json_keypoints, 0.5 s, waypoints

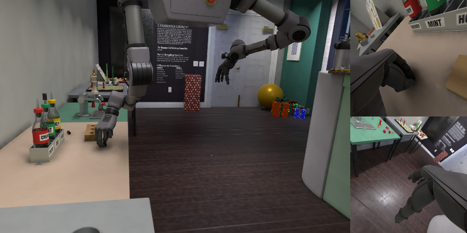R 336 -388 1040, 0 0 -100, 100 0 0, 96, tips 15 -12 123, 26 105 124, 5 106 125, -16 106 122, -40 102 103. L 167 329 775, -2 2 -100, 81 -59 -3, 9, tips 14 -33 124, 21 -57 125, 5 -56 125, -11 -40 61, -27 -38 55. Base. Camera -987 422 1188, 91 -35 -24, -35 -93 3
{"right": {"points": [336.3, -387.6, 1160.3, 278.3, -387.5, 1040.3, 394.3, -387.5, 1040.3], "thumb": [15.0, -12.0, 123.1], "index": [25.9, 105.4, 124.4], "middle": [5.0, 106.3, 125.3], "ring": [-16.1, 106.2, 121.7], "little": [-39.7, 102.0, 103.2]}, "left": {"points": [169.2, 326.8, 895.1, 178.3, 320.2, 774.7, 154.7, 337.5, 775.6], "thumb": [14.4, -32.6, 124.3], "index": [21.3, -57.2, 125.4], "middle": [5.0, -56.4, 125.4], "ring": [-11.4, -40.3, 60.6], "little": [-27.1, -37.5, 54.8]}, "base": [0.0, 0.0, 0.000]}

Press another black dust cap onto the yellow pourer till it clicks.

{"right": {"points": [336.1, -387.7, 1160.3, 278.0, -387.6, 1040.3, 394.0, -387.6, 1040.3]}, "left": {"points": [183.8, 335.9, 958.6, 179.2, 332.7, 838.3, 164.9, 346.5, 840.2], "thumb": [18.4, -63.3, 111.0], "index": [20.3, -41.2, 119.0], "middle": [5.0, -41.5, 118.0], "ring": [-11.5, -41.7, 56.4], "little": [-27.2, -38.9, 51.7]}, "base": [-0.1, 0.0, 0.000]}
